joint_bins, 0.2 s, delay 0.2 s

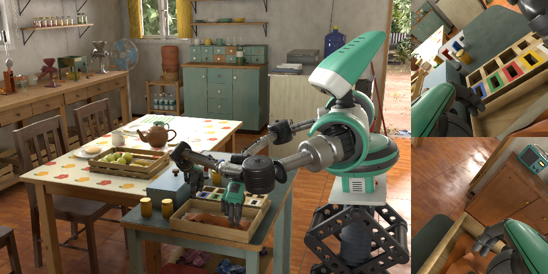R joints 79 -6 -90 76 79 -51 -13, 374 260 845, 1 -1 -100, -5 100 -1, 30, tips 15 24 124, 24 69 125, 6 69 125, -10 40 66, -21 39 60. L joints 80 51 -72 76 112 -75 -65, 552 219 914, -1 -1 -100, -9 100 -1, 41, tips 15 -19 124, 23 -75 125, 6 -75 125, -10 -40 66, -21 -39 60. Torso joints 241. Base. Camera -79 1595 1594, 38 -88 -29, -92 -39 -2

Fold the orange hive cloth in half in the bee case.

127 128 128 127 128 129 127 82 128 128 128 128 128 128 128 128 128 128 128 128 128 128 128 128 128 128 128 128 128 128 111 128 128 128 128 128 128 128 128 128 128 128 128 128 128 128 128 128 128 128
